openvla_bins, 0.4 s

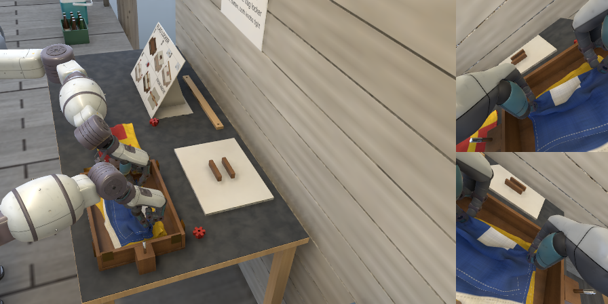R -245 218 1319, -10 78 62, 92 -16 36, 0, tips 22 48 152, 25 68 154, 9 56 79. L -311 105 1449, -7 78 62, -92 18 -34, 0, tips 22 -47 152, 25 -67 152, 9 -56 78. Base. Camera 1050, 7 -78 -62

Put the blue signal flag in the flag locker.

133 131 134 128 128 128 0 128 128 128 128 128 128 128 128 128 133 131 135 128 128 128 0 128 128 128 128 128 128 128 128 128 128 128 128
